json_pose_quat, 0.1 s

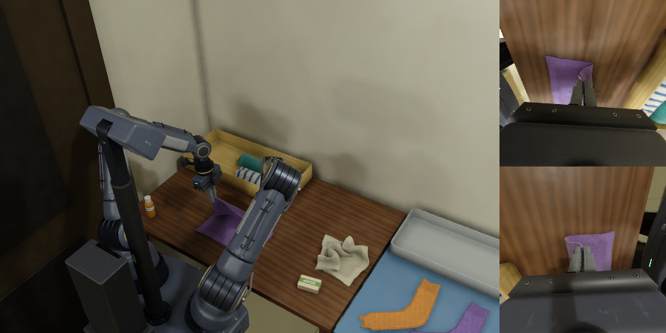R 453 -80 77, -25 0 -97, -97 0 25, 4. L 441 144 99, 0 -15 -99, 100 0 0, 3. Base. Camera -607 -828 1376, 62 47 -63, 57 -82 -5
{"right": {"position": [0.453, -0.080, 0.077], "rotation": [0.091, 0.701, -0.702, -0.090], "gripper": 0.004}, "left": {"position": [0.441, 0.144, 0.099], "rotation": [0.053, 0.705, 0.705, -0.054], "gripper": 0.003}, "base": [0.000, 0.000, 0.000]}

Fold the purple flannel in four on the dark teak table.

{"right": {"position": [0.443, -0.078, 0.071], "rotation": [0.118, 0.697, -0.698, -0.116], "gripper": 0.002}, "left": {"position": [0.429, 0.146, 0.091], "rotation": [0.050, 0.705, 0.705, -0.051], "gripper": 0.000}}
